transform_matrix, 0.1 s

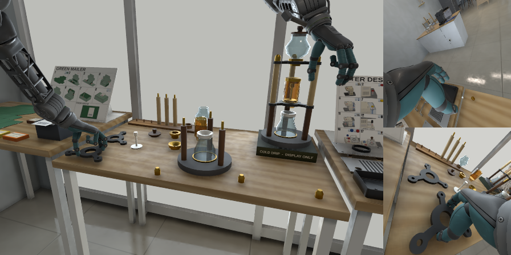R -77 -252 768, 0 2 -100, -18 98 2, 73, tips 15 5 124, 23 91 127, 6 94 125, -10 43 56. L 449 327 1074, 0 -1 -100, -100 1 0, 69, tips 15 -5 125, 24 -89 126, 6 -89 125, -10 -40 66. Base. Camera 859 -290 1146, -84 44 -32, 46 89 1
right matrix: -0.984 -0.180 0.001 -0.077 -0.180 0.984 0.018 -0.252 -0.004 0.017 -1.000 0.768; gripper: 0.073; thumb: 0.015 0.005 0.124; index: 0.023 0.091 0.127; middle: 0.006 0.094 0.125; ring: -0.010 0.043 0.056
left matrix: -0.005 -1.000 -0.002 0.449 -1.000 0.005 -0.007 0.327 0.007 0.002 -1.000 1.074; gripper: 0.069; thumb: 0.015 -0.005 0.125; index: 0.024 -0.089 0.126; middle: 0.006 -0.089 0.125; ring: -0.010 -0.040 0.066
base: 0.000 0.000 0.000

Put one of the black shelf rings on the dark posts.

right matrix: -0.994 -0.111 0.002 -0.055 -0.111 0.994 0.017 -0.225 -0.004 0.017 -1.000 0.797; gripper: 0.058; thumb: 0.015 0.041 0.119; index: 0.023 0.083 0.128; middle: 0.006 0.068 0.121
left matrix: -0.005 -1.000 -0.002 0.450 -1.000 0.005 -0.007 0.327 0.007 0.002 -1.000 1.074; index: 0.024 -0.090 0.126
